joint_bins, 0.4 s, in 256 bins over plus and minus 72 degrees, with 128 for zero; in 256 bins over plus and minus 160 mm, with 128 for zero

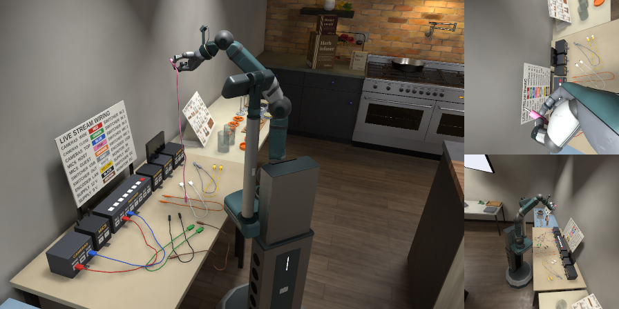R joints -58 -9 58 76 139, 282 375 1627, 15 98 -9, 52 -15 -84, 1, tips 17 34 107, 19 55 109, 6 45 63. Torso joints 647. Base. Camera -1192 831 2043, 78 -40 -48, -44 -90 3

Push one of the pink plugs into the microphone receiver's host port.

135 137 137 128 126 0 129 133 124 130 124 124 128 128 128 128 128 128 128
